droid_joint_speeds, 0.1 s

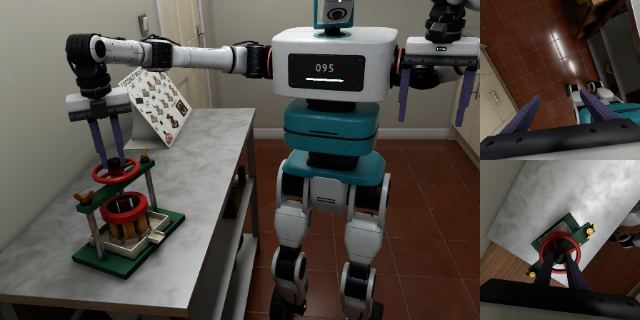R joints 106 43 -91 55 94 -105 151, 566 -396 235, 0 0 -100, -66 75 0, 28. L joints 143 63 -104 123 129 -106 62, 294 265 302, 0 0 -100, 0 -100 0, 101. Torso joints 382. Base. Camera 1177 232 641, -80 -39 -46, -41 91 -7

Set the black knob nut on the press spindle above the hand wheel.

[0.00, 0.00, 0.00, 0.01, 0.00, 0.00, 0.06, 0.66, 0.00, 0.00, 0.00, 0.00, 0.00, 0.00, 0.00, 0.21, 0.000, 0.000, 0.000, 0.00]
